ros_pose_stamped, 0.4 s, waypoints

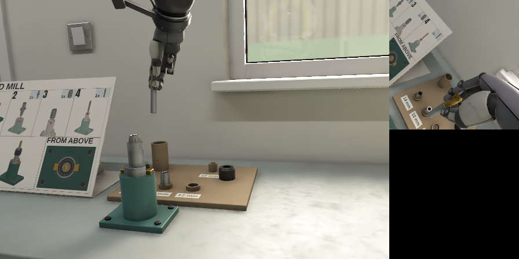R 486 -144 1038, -4 21 -98, 98 21 1, 3, tips 12 31 104, 21 50 105, 5 44 105, -8 36 47. Base. Camera -113 -314 1051, 97 16 -17, 16 -99 -4
pose: {position: {x: 0.4865, y: -0.1440, z: 1.0379}, orientation: {x: -0.624, y: -0.774, z: -0.069, w: 0.081}}
gripper: {position: 0.0028}
thumb: {thumb_x: 0.0125, thumb_y: 0.0312, thumb_z: 0.1041}
index: {index_x: 0.0205, index_y: 0.0496, index_z: 0.1051}
middle: {middle_x: 0.0050, middle_y: 0.0436, middle_z: 0.1046}
ring: {ring_x: -0.0083, ring_y: 0.0362, ring_z: 0.0470}
base: {forward: 0.0000, left: 0.0000, turn_left: 0.000}

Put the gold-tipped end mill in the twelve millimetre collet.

pose: {position: {x: 0.4330, y: -0.1215, z: 1.0428}, orientation: {x: -0.522, y: -0.846, z: -0.055, w: 0.091}}
gripper: {position: 0.0000}
thumb: {thumb_x: 0.0130, thumb_y: 0.0388, thumb_z: 0.1021}
index: {index_x: 0.0185, index_y: 0.0426, index_z: 0.1031}
middle: {middle_x: 0.0050, middle_y: 0.0426, middle_z: 0.1046}
base: {forward: 0.0001, left: 0.0000, turn_left: 0.000}
